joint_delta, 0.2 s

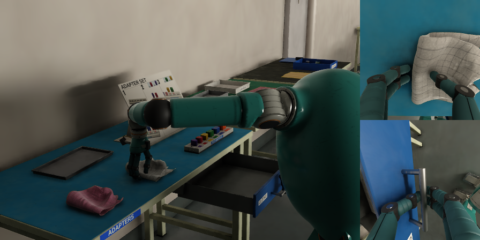R joints 56 58 -92 138 3 -74 -95, 299 -133 673, 44 19 -88, -81 -34 -48, 0, tips 0 -2 142, 12 9 146, -12 9 146. L joints 74 84 -63 90 -87 74 -42, 509 424 817, 2 -3 -100, 41 -91 4, 39, tips 0 29 145, 12 -28 146, -12 -28 146. Torso joints 424. Base. Camera -881 1238 1481, 78 -56 -28, -59 -81 -2

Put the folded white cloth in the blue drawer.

R503505501513507493499500t500515490i500484492m500483492 L497496499501500494502478t500485496i500511498m500511498 B500500500
